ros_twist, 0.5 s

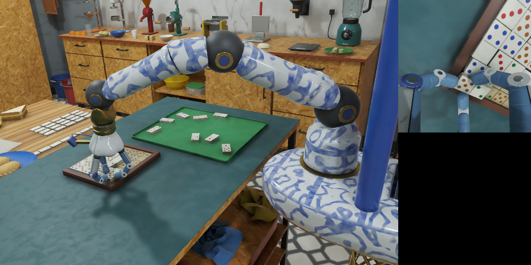R 582 335 26, 9 0 -100, 6 -100 1, 26, tips 0 -20 131, 20 9 133, -20 9 132. Base. Camera -110 892 546, 51 -75 -42, -84 -54 -5

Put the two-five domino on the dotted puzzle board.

twist: {linear: {x: 0.000, y: 0.000, z: -0.002}, angular: {x: 0.00, y: 0.00, z: 0.00}}
gripper: {position: 0.038}
thumb: {thumb_x: 0.000, thumb_y: -0.015, thumb_z: 0.002}
index: {index_x: 0.019, index_y: 0.011, index_z: 0.004}
middle: {middle_x: -0.016, middle_y: 0.010, middle_z: 0.004}
cmd_vel: {linear: {x: 0.000, y: 0.000}, angular: {z: 0.000}}
